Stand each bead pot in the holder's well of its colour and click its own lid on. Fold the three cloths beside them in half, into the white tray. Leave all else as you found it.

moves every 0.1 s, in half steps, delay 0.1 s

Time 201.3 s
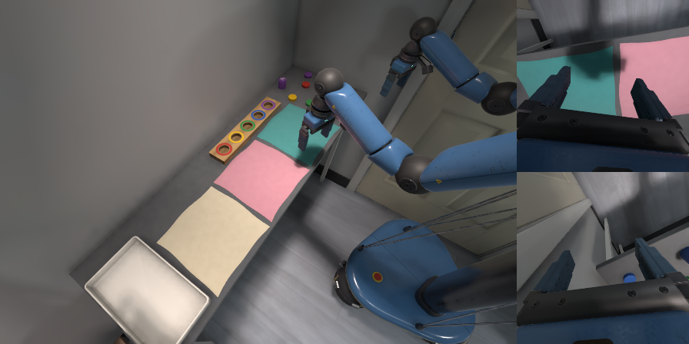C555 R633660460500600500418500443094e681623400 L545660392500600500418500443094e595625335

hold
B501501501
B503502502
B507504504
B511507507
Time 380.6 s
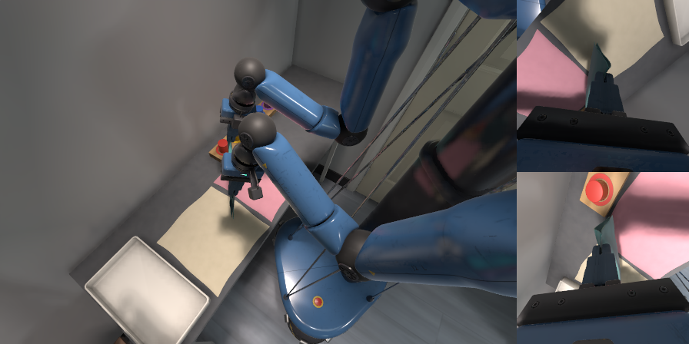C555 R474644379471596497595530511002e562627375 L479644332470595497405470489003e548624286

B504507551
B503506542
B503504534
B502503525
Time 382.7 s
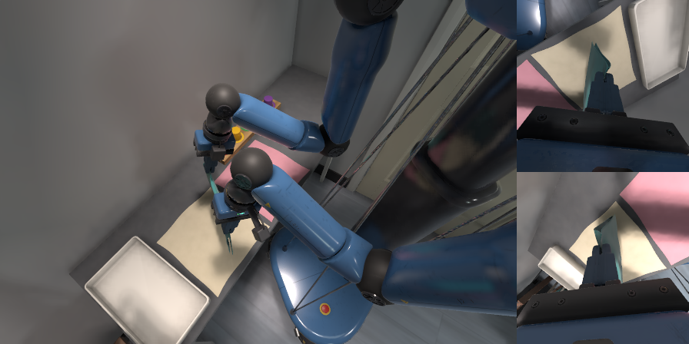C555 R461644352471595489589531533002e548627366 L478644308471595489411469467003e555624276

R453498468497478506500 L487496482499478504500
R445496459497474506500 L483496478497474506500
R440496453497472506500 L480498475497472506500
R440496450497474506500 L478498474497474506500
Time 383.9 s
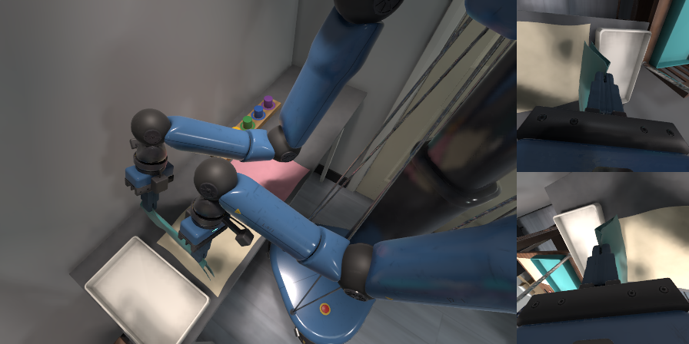C555 R426643321473590467558543569002e514623359 L462643291473591468442458431003e545621278

R459498450496490504500 L470500462496490504500
R462498450497494503500 L470498460497492503500
R464498451497496503500 L468500455496496501500
R467502451 L467504454
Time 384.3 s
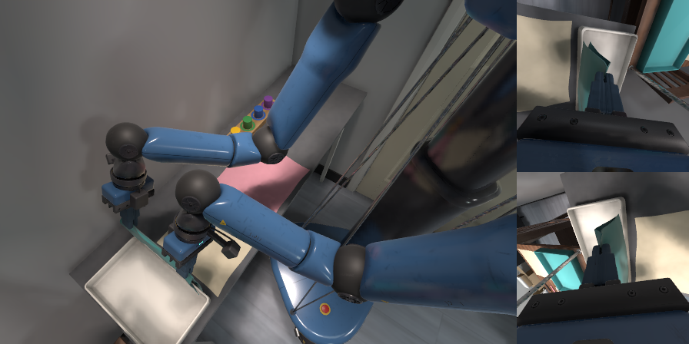C555 R417643310473589463553546572002e505619354 L455643282473589463447454428003e541619277

R468506453497498503500 L468506455499498501500
R468506453 L469506454
R467506454 L469506454497500503500
R467508454499500501500 L468508455
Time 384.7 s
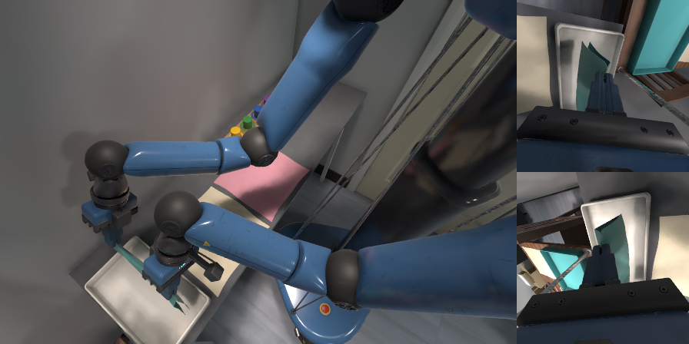C555 R409644299473588462551547572002e498615349 L448645272473588462448453428003e537618274

R468510455 L468510455
R469512457 L469514457
R471514458 L471516458
R474516464 L474516464
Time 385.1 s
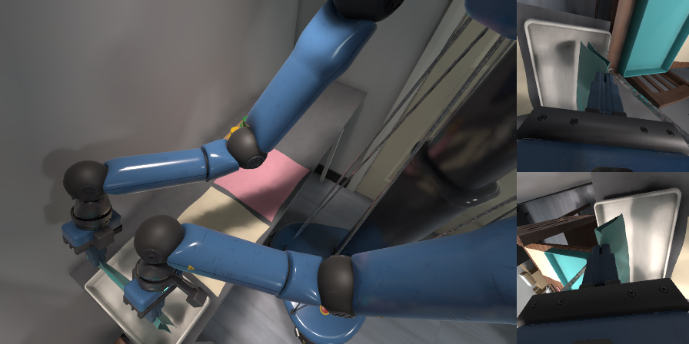C555 R402647289472588461551548571002e492610344 L441647262472588461449452429003e534617271

R478516468 L478514468
R484512473 L483512475
R487508482 L487510482
R491506489 L493508487
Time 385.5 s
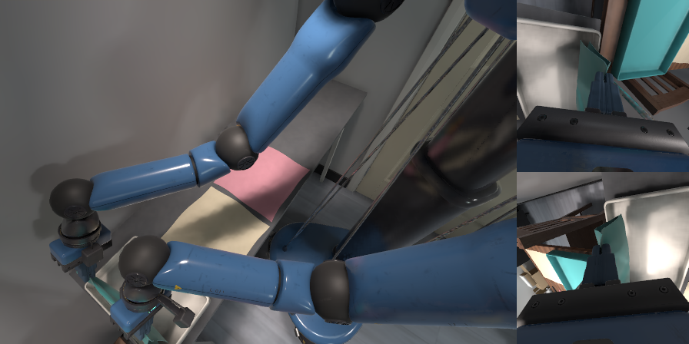C555 R397651282472588461551548571002e486604339 L436651255472588461449452429003e530615269

R496504493 L496504493
hold
hold
hold
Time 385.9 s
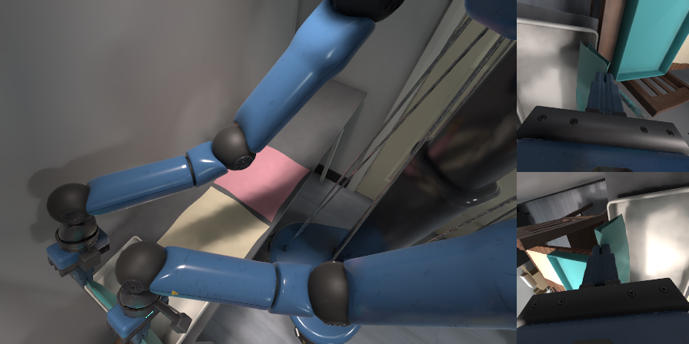C555 R396652281472588461551548571002e485603338 L435652254472588461449452429003e530615268

R500500500
hold
hold
hold
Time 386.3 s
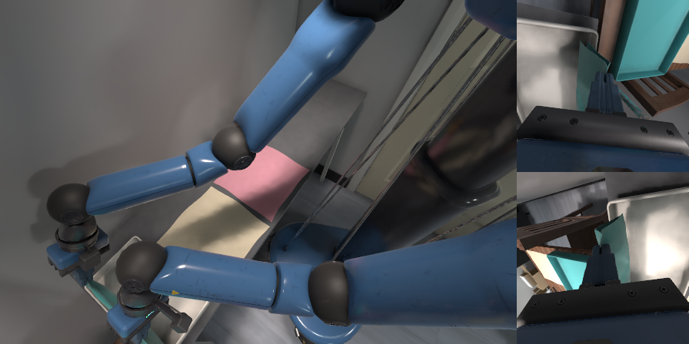C555 R396652281472588461551548571002e485602338 L435652254472588461449452429003e530615268

L501500499500498500500
hold
R499500499499500501500 L499500499499500501500
R497502497497500503500 L497500497
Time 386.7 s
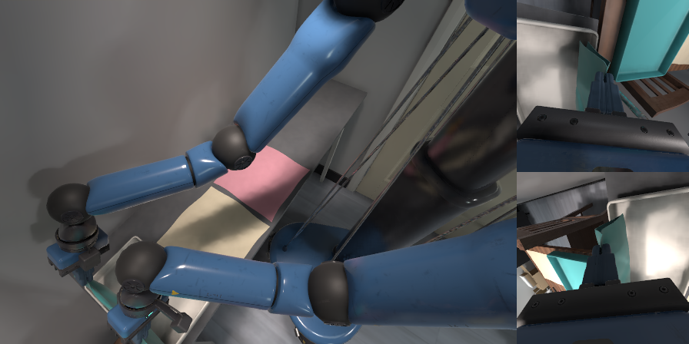C555 R396652281472588461551548571002e485602338 L435652253472588461449452428003e530615268

R497504494494500503500 L496504496496500501500
R496504493494500503500 L496504493493500504500
R494504494496500504500 L496504493493500504500
R494502494494500506500 L496504493496500504500
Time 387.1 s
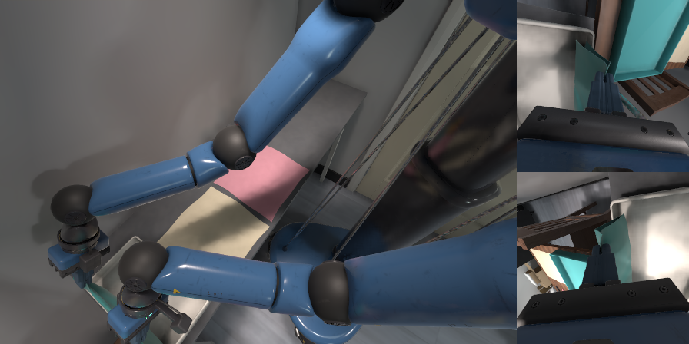C555 R395653280470586458550552570002e485603339 L434653252470585458450448431003e530615268

R497502494494500503500 L496504496496500504500
R497502497496500501500 L497502497
L500502500
R501504501 L501502501
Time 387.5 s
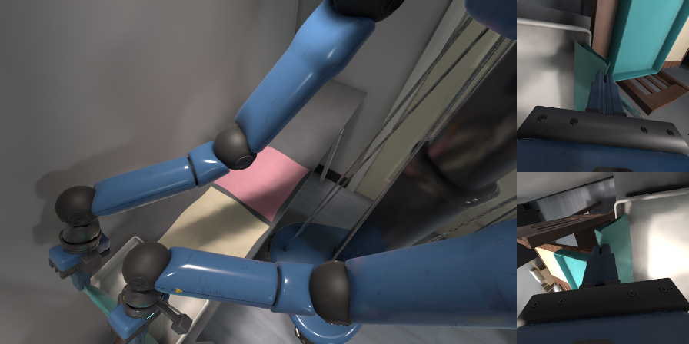C555 R394653279468584455549555568002e485603339 L433654251468584456451445432003e530615268

R504506504 L504506504
R506508508 L506508508
R509508514 L509508511
R512508517 L512508517
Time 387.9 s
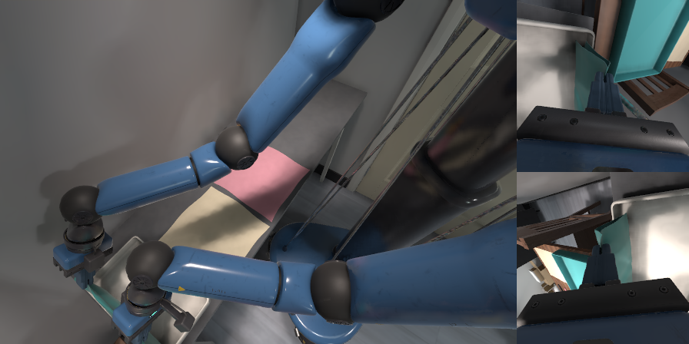C555 R395655280468584455549555568002e486604340 L434655253468584456451445432003e531615269

R516508521 L516508521
R517508522 L519508524
R519512524 L519510524
R517512522 L516512524
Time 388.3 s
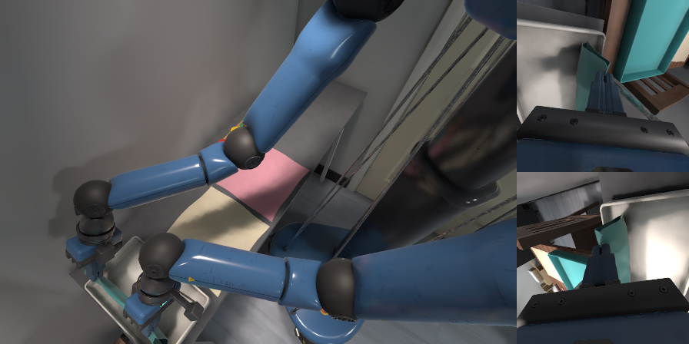C555 R399657285468584455549555568002e490608343 L437657257468584456451445432003e534617270

R516514524 L516516524
R516516524 L517516522
R516516521503500500500 L516516521501500499500
R515518520 L515516520
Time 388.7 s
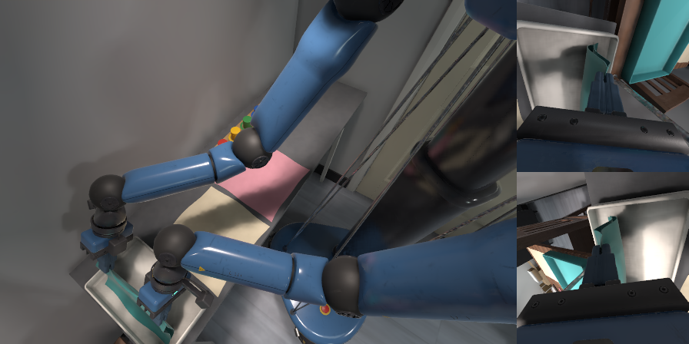C555 R402660290468584455549555568002e495612346 L441661263468584456451445432003e537618271

R515520520501500499500 L515520520501500499500
R513522518 L515522520501500499500
R512522517501500499500 L513524518501500499500
R513524518 L512524517504500499500
